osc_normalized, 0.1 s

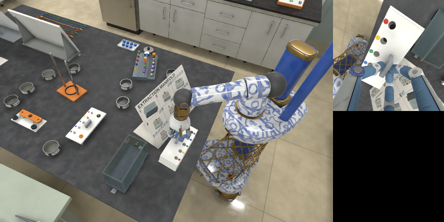R 555 -6 1071, 0 0 -100, 48 -88 0, 7, tips 0 -17 147, 6 6 143, -7 6 143. Base. Camera 916 412 1924, -36 -52 -78, -85 53 4

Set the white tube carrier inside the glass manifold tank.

[0.000, 0.000, 0.000, 0.000, 0.000, 0.000, 1.00, 0.000, 0.000, 0.000, 0.000, 0.000, 0.000, 0.000, 0.000, 0.000, 0.104, 0.012, -0.003]
